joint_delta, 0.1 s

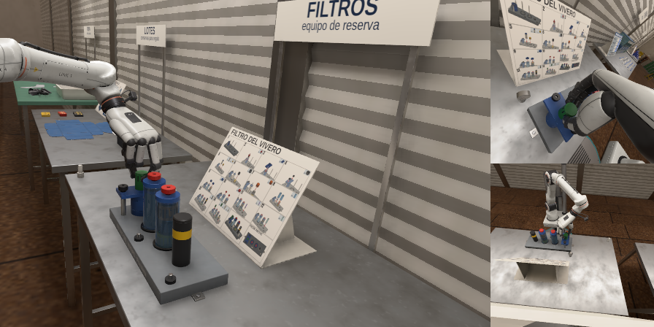R joints -41 15 84 -71 107 70, 559 249 149, 0 0 -100, 50 -86 0, 28, tips 21 39 176, 34 89 178, 9 88 177, -14 61 79, -31 60 72. Torso joints 378. Base. Camera 262 -720 507, 53 79 -29, 84 -53 9

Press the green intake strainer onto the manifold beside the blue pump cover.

R500500502503496504485t503517496i498491498m500494498r500500500l501500500 B500500500
